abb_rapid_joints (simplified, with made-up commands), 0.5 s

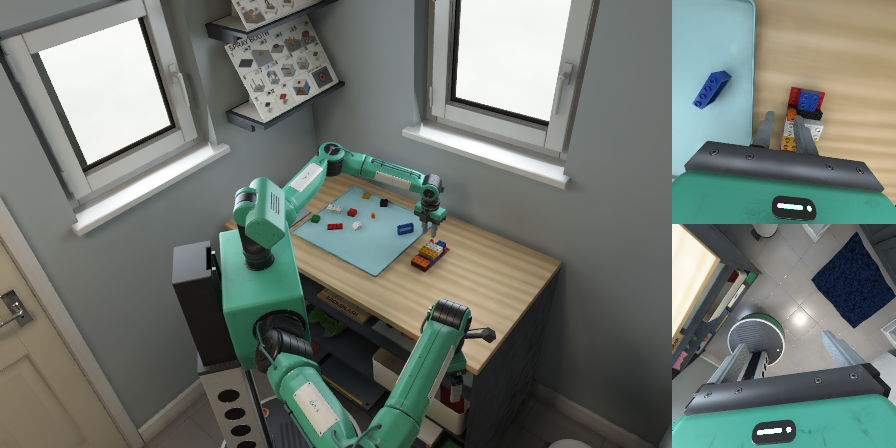R joints 133 71 -115 120 -70 98 -132, 447 -367 271, 0 0 -100, 0 -100 0, 110. L joints 100 49 -114 80 99 -76 64, 674 380 75, 0 0 -100, 58 -82 0, 29. Torso joints 612. Base. Camera 123 -1094 1374, 11 78 -62, 98 -20 -8
T_ROB_R: MoveAbsJ [133.2,71.3,-114.7,120.5,-70.4,97.6,-132.5], v10, fine, tool0;
T_ROB_R: g_MoveTo 110.0;
T_ROB_L: MoveAbsJ [100.3,48.5,-113.6,80.1,99.5,-75.6,64.2], v10, fine, tool0;
T_ROB_L: g_MoveTo 29.3;
Set_torso [612.0];
Set_base [0.0,0.0,0.0];

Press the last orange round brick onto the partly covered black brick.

T_ROB_R: MoveAbsJ [133.1,71.3,-114.8,120.5,-70.5,97.5,-132.5], v10, fine, tool0;
T_ROB_L: MoveAbsJ [103.6,62.5,-115.4,86.9,97.0,-77.1,57.5], v300, fine, tool0;
Set_torso [612.9];
Set_base [0.0,-0.1,0.0];
